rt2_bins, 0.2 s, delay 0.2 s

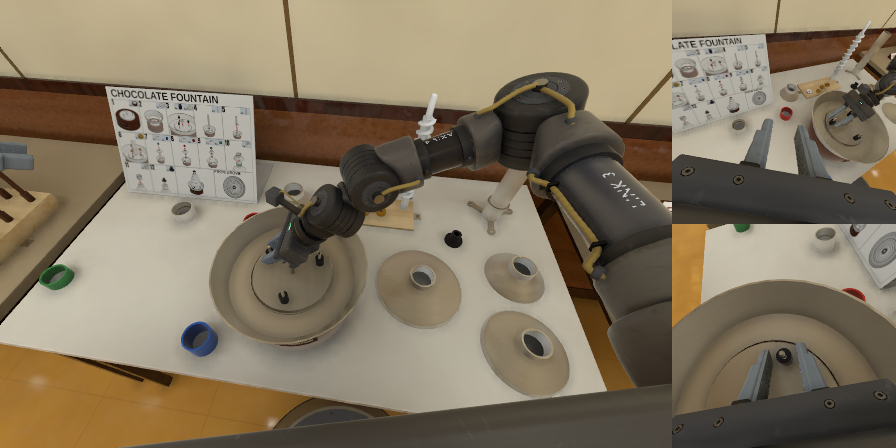R 466 99 136, 17 65 -74, 97 -25 0, 31. L 490 409 389, 54 -61 -57, -75 -66 0, 28. Base. Camera 125 -7 642, 62 -6 -78, -9 -100 0

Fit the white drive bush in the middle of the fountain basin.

0 137 110 153 127 128 120 169 128 128 128 128 128 128 190 128 128 128
